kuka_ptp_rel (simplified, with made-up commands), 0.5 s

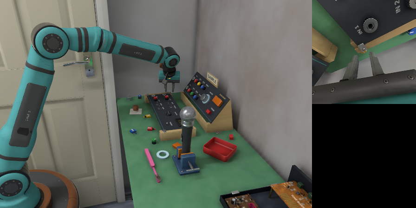R joints -34 21 88 21 59 -63, 715 532 47, 0 38 -93, -100 2 0, 28. Camera 730 -729 571, -7 90 -44, 100 7 -1

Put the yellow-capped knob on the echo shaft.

PTP_REL {A1 0.00, A2 0.58, A3 1.35, A4 0.45, A5 -1.81, A6 -0.84}
